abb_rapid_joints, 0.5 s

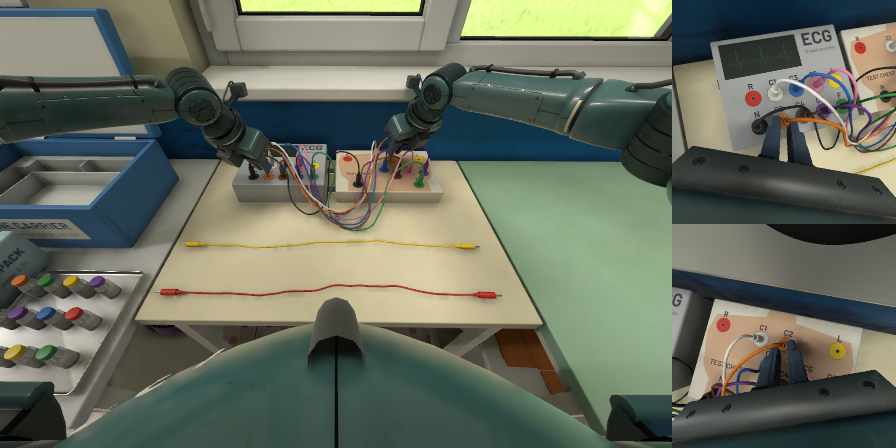R joints 96 28 -105 67 91 -53 17, 670 -151 81, 44 20 -87, 41 -91 0, 11. L joints 104 43 -110 97 85 -54 31, 576 167 99, 43 -21 -88, -44 -90 -1, 10. Torso joints 265. Base. Head 0 49. Camera 107 0 430, 66 0 -75, 0 -100 0
T_ROB_R: MoveAbsJ [96.2,28.1,-104.8,67.3,91.4,-53.3,16.7], vmax, fine, tool0;
T_ROB_R: g_MoveTo 10.6;
T_ROB_L: MoveAbsJ [104.4,42.9,-109.5,96.6,84.7,-54.0,30.9], vmax, fine, tool0;
T_ROB_L: g_MoveTo 10.4;
Set_torso [264.8];
Set_base [0.0,0.0,0.0];
Set_head [0.1,48.7];

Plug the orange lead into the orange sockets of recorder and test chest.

T_ROB_R: MoveAbsJ [95.1,27.8,-104.8,66.7,91.0,-52.5,16.6], vmax, fine, tool0;
T_ROB_R: g_MoveTo 0.0;
T_ROB_L: MoveAbsJ [103.3,42.8,-109.8,96.2,83.8,-53.1,31.1], vmax, fine, tool0;
T_ROB_L: g_MoveTo 0.0;
Set_base [0.2,0.0,0.0];
Set_head [0.0,48.6];
